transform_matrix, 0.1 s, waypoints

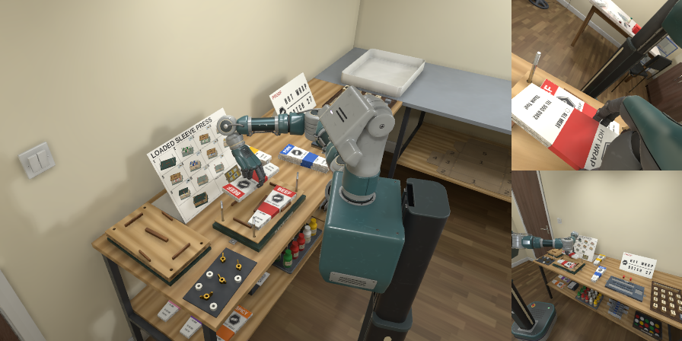R 405 -398 149, 0 0 -100, -87 50 0, 66, tips 15 6 124, 23 87 126, 6 88 125, -11 43 56, -22 42 51. Base. Camera 107 688 1062, 20 -76 -61, -97 -25 0
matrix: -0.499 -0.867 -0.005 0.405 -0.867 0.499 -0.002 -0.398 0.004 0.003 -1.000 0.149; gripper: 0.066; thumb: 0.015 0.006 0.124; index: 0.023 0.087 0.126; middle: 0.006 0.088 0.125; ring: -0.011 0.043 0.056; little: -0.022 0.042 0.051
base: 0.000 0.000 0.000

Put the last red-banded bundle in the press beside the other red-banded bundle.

matrix: -0.427 -0.904 0.002 0.407 -0.904 0.427 0.002 -0.387 -0.003 -0.001 -1.000 0.133; gripper: 0.051; thumb: 0.016 0.031 0.121; index: 0.023 0.075 0.124; middle: 0.006 0.073 0.123; ring: -0.010 0.042 0.056
base: 0.000 0.000 -0.001
